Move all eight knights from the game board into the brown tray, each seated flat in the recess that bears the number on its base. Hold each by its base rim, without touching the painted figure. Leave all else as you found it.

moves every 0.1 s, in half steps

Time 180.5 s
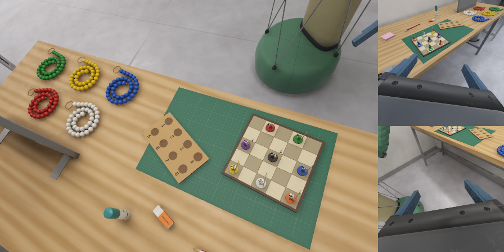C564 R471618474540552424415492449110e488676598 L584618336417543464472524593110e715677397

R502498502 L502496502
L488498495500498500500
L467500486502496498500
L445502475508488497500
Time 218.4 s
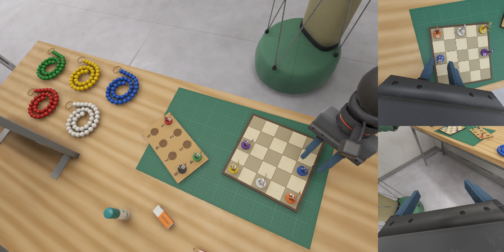C564 R470618474540552424415492449110e488676598 L546639282466590472437500577033e678629337

L500496504
hold
hold
L496508498
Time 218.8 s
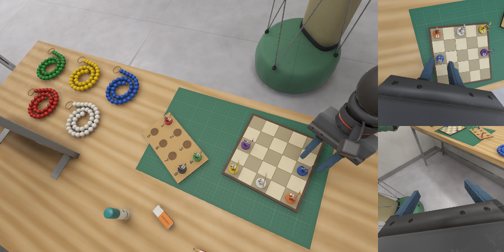C564 R470618474540552424415492449110e488676598 L545639282465590472437500577033e677629337

L489522491
L487532489
L489532491
L492528496
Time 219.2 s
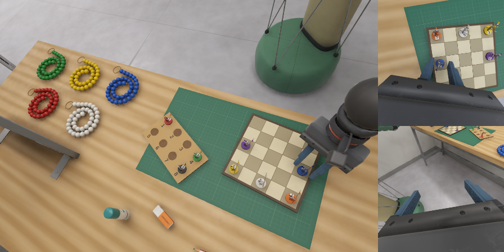C564 R470619474540552425415492449110e488676598 L543646279466590472437500577033e677628337

L496522498
L498514502
L500508502
L502502504
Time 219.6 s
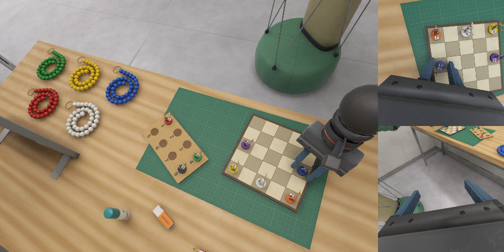C564 R471618474540552424415492449110e488676598 L542649279466590472437500577033e677629337

L502500502
hold
L502496502500500500489
hold
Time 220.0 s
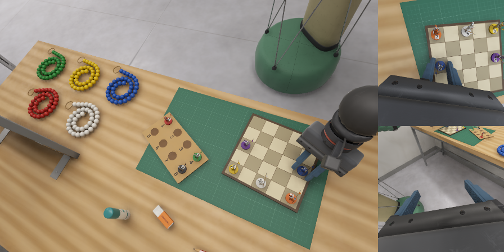C564 R470619474540552424415492449110e488676598 L542649279466590472437500577024e677629337

hold
hold
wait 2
L502472504
L498448504
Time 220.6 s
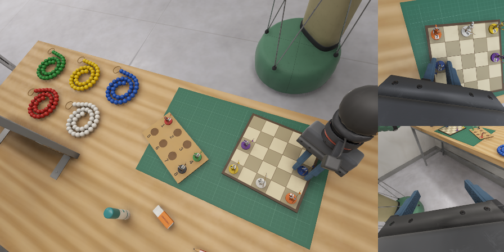C564 R470619474540552424415492449110e488676598 L542648279466590472437500577024e676629337

L481428511
L461424518
L448442525
L444472527e470374468
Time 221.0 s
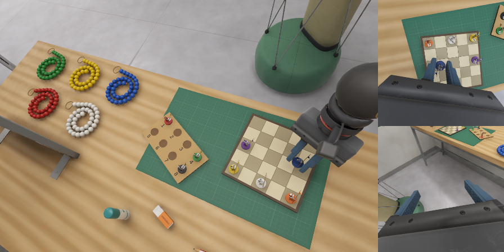C564 R470618474540552424415492449110e488676598 L535635282466590472437500577024e672615332

L444490529500498500500e470352472
L452492525e469330480
L461492522500498502500e465318490
L463492520500498502500e456316497
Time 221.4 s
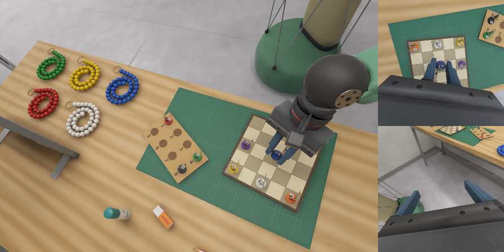C564 R470618474540552424415492449110e488676598 L524634286466590471435501576024e667587328

L463496522500496502500e442350500
L459496521
L446498525502498500500
L430496532500496500500
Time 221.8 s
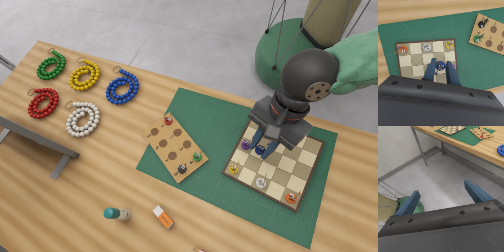C564 R471619474540552424415492449110e488676598 L515635290467590471434500575024e656562328

R502496502 L415494539500494500500
L407494544500494500500
L403496544500494502500
L401496546500494502500
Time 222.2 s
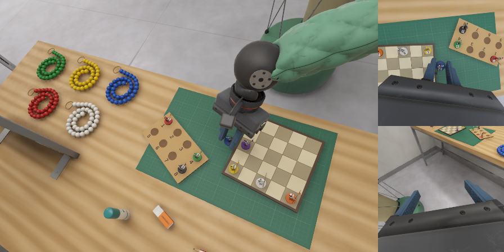C564 R470618474540552425415492449110e488676598 L496635298468590469430500572024e633544331

L401496544500494502500
L401494544500494500500e372472524
L407496542
L407498542500496500500
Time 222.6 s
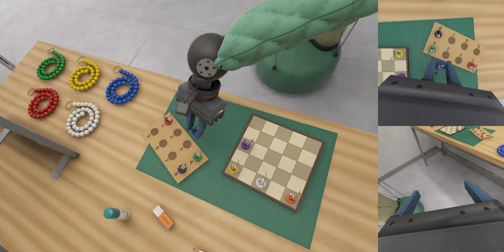C564 R471618474540552425415492449110e488676598 L475635306470590468428500569024e609537336

L418500537
L436504530
L461508520
L485510509
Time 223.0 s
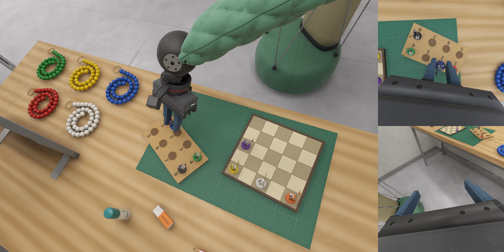C564 R470618474540552425415492449110e488676598 L461637312470590468427500568024e594535340

L500508502
hold
L502500502
hold
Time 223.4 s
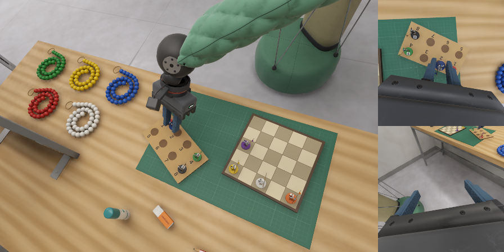C564 R471618474540552424415492449110e488676598 L461638313470590468427500568024e593535340

hold
hold
R502498502
hold
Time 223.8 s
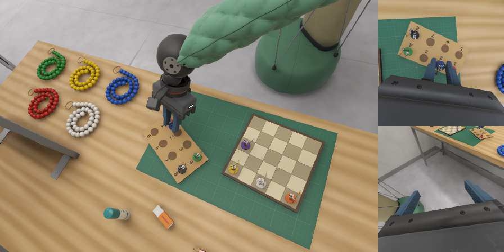C564 R471618474540552424415492449110e488676598 L461639312470590468427500568024e593536340

hold
L504494502
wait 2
L502496502
hold
L502498502
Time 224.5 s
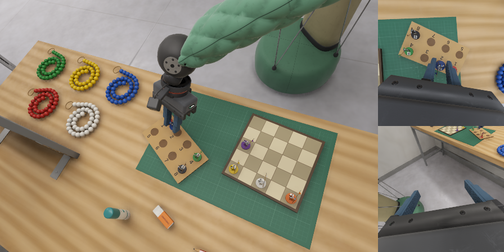C564 R471618474540552424415492449110e488676598 L461639312470590468427500568024e593535340

L502510504504500496500
L504526504511500491500
L504534504515500487500
L504536504517500485500
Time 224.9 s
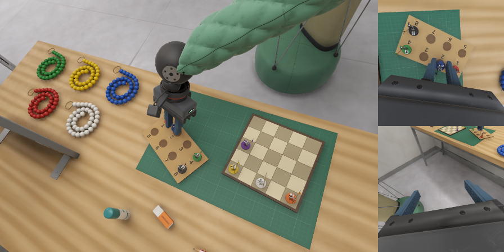C564 R471618474540552424415492449110e488676598 L461644313475593473427500568024e591539340

L502528502513500487500
L502522502509500491500
L500512504504500496500
L500506502
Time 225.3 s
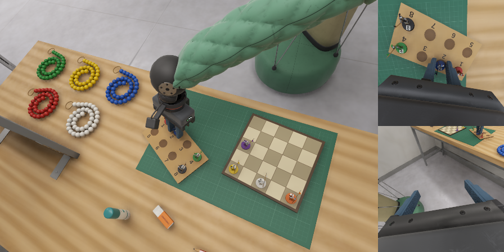C564 R471619474540552424415492449110e488676598 L461649313482596480427500568024e587543339

L500500500496500506500e488514499
L500498500487500511500e494506500
L502496500481500517500
L502494502479500519509
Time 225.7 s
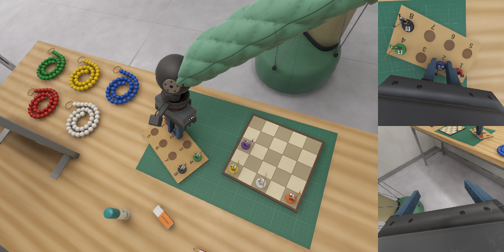C564 R471618474540552424415492449110e488676598 L461650312475593473427500568024e589542339

L502496502485500513500
hold
L502498502498500502500
L502496502
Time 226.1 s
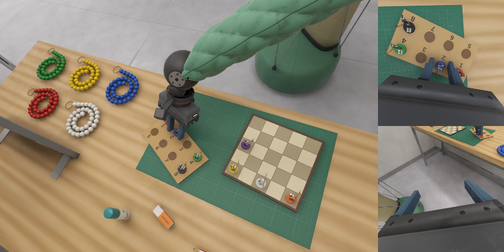C564 R471619474540552424415492449110e488676598 L461650312470590467427500568033e590539340

hold
hold
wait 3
L500496504
hold
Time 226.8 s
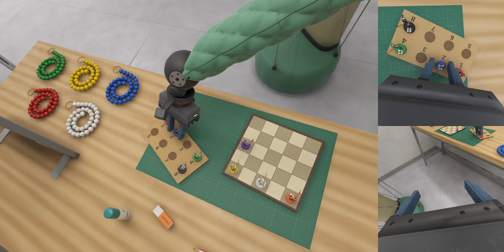C564 R471618474540552424415492449110e488676598 L461650312470590467427500568033e590539340

hold
L500496502
hold
L502492502
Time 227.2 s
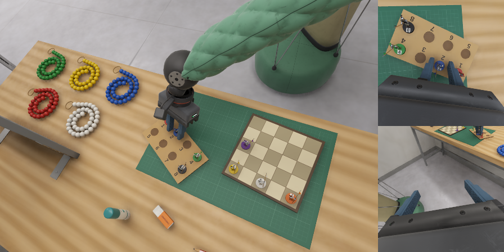C564 R471618474540552424415492449110e488676598 L461650312470590467427500568033e589539340

L504472504
L508448506
L518422505500502500500
L534412502500504500500
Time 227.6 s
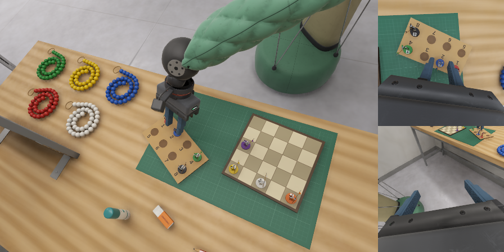C564 R471619474540552424415492449110e488676598 L463639313469589468427500569033e594536340

L564432494500510500500
L591464484500518500500e598520468
L608488473500524500500e615544461
L610494471500526500500e618554463
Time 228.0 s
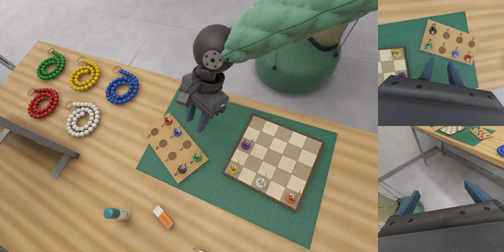C564 R471618474540552424415492449110e488676598 L481632309465589472437500578033e616537335

R500498502 L612496473500526498500e622562469
L610494477500526498500
L608500477500522500500
L600506478500518500500
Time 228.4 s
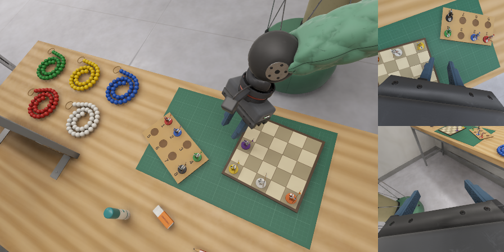C564 R471618474540552424415492449110e488676598 L503633304460589478452500587033e645553329

L579516483
L555522487500504498500
L530518496
R500498504 L514514501
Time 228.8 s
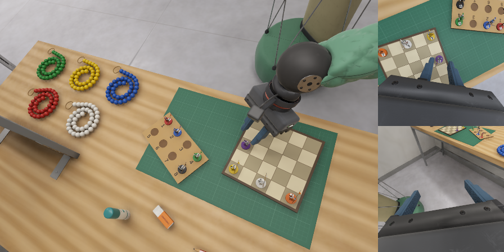C564 R470618474540552424415492449110e488676598 L513637301460590480455500589033e659569328

L504506502
hold
L504498502
hold
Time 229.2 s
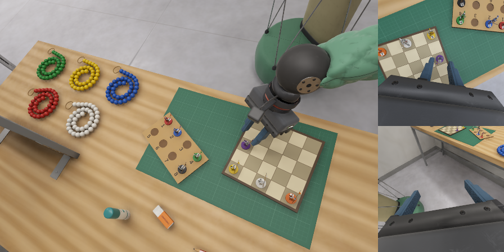C564 R471618474540552424415492449110e488676598 L513639301461590480454500589033e659569328

L504496502
R502498502
L502496502
L496508498500496500500
L490520495500492500500
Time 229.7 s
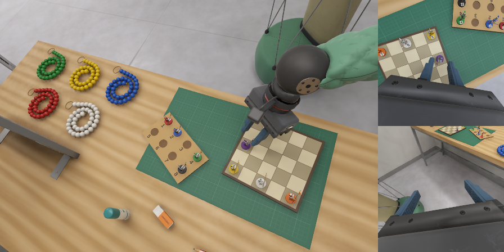C564 R471618474540552424415492449110e488676598 L512639301461590480454500589033e658568328

L486528493500490500500
L488532493500490500500
L492528496
L496522500498496502500e470488498
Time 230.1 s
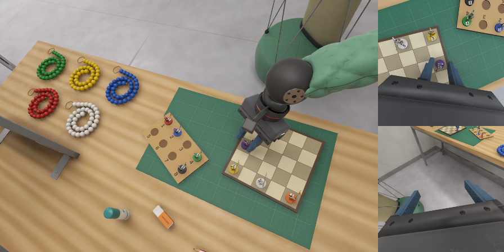C564 R471619474540552425415492449110e488676598 L510647299462590478448500586033e652563328

L500514500e476498497
L502508502e480498497
L504502502e480490499
Le480486501
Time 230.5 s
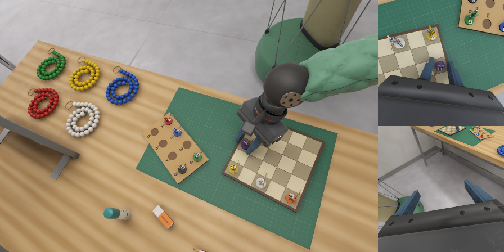C564 R471618474540552424415492449110e488676598 L509650299462589477447500585033e651563327

L502496502
hold
hold
L504496502500500500489
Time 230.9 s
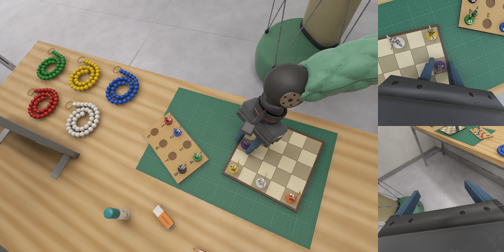C564 R471618474540552424415492449110e488676598 L509650299462589476447500585033e651563327

hold
hold
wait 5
L504494502
hold
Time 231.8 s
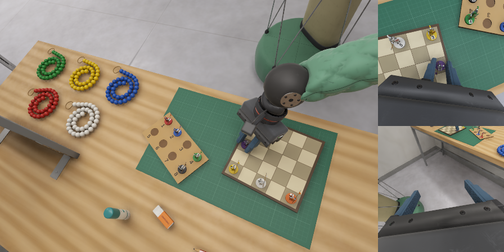C564 R471618474540552424415492449110e488676598 L509650299462589477447500585024e651563327

hold
hold
L502470502
L498442502
L476424505
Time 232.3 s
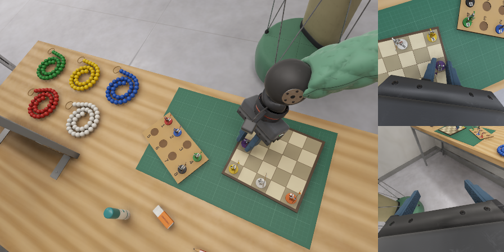C564 R471618474540552424415492449110e488676598 L509645299462589477447500585024e652562328

L447424507500496500500
L415448511500490498500e383412513
L395476514500486498500
R500498502 L385494515500482500500
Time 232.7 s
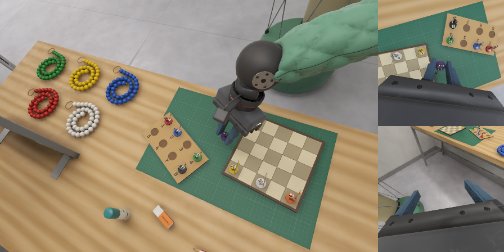C564 R471619474540552424415492449110e488676598 L494634300464590475443500582024e634547330

L385496513500480502500
L385494513498480502500
L389494513498480502500
R502496502 L391496513500482502500e356498535
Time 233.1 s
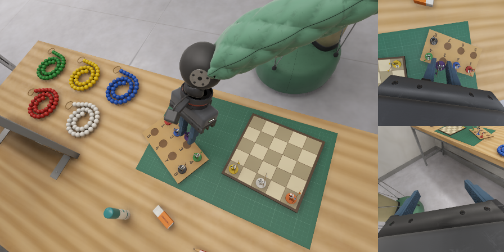C564 R471619474540552425415492449110e488676598 L469635302468590470431500573024e604537337

L397500514500486502500e368512534
L417506509e390520527
L441508508e419522521
L474508504e449522511
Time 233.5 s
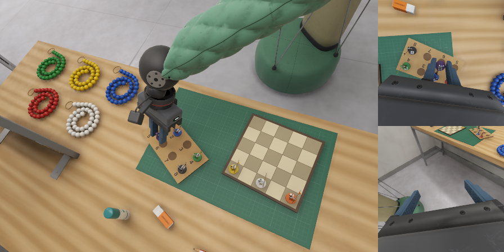C564 R470619474540552425415492449110e488676598 L451637304470590468427500568024e585538342

L492508503e468520504
L502502500
L504502500
hold
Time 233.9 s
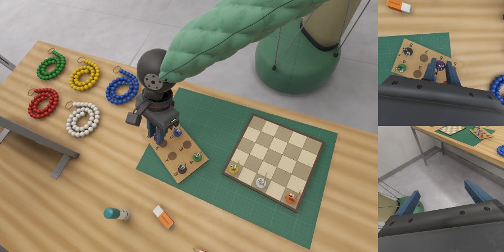C564 R471618474540552424415492449110e488675598 L450639304469590468427500569024e583539342

R500498504 L502496502
hold
hold
L502512504504500494500
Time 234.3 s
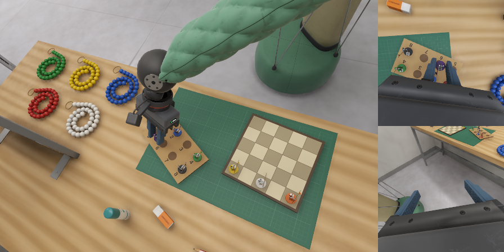C564 R470618474540552424415492449110e488675598 L450639304469589468427500569024e583539342

L504528504511500489500
L504538504515500485500
L504536504517500485500
L502526504513500489500
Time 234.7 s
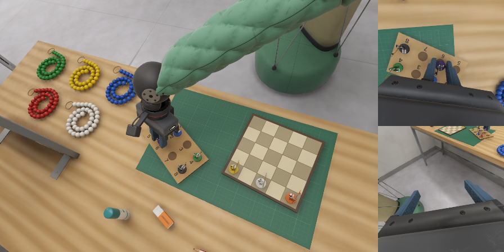C564 R470619474540552425415492449110e488675598 L450646305478595477427500568024e578545342

L502518502508500493500
L502510502
L502506502
L500500500494500506500
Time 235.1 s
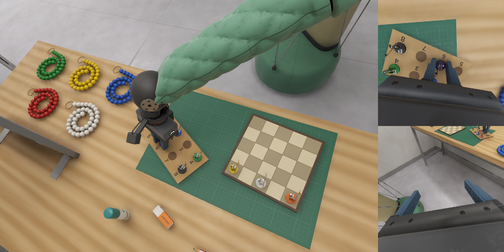C564 R470618474540552424415492449110e488675598 L450650305481596480427500569024e576547342

L498498498487500511500
L500494500481500517500e498494504
L502494502479500519509
L504496502485500513500
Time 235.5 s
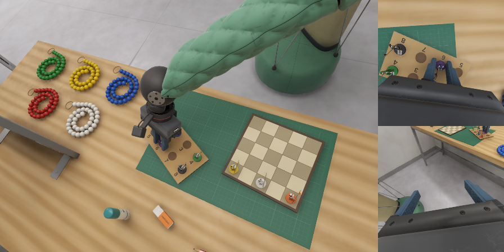C564 R470619474540552424415492449110e488676598 L450650304472591470427500568025e579544342

R502496502
L500496502
hold
hold
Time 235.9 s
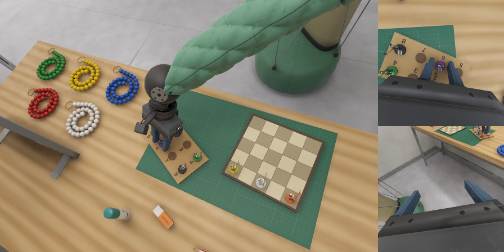C564 R470618474540552425415492449110e488676598 L450650304470590467427500568033e579543343

hold
L504472504
R502498502 L508446506
L512416507
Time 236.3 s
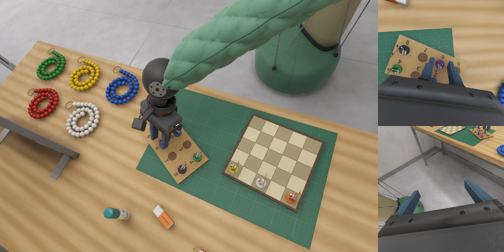C564 R471618474540552424415492449110e488676598 L451644305470590467427500568033e581540343

L524408503500498500500e524478499
L553424487500492500500e543482491
L584456469500484500500e557490483
L601482456500480500500
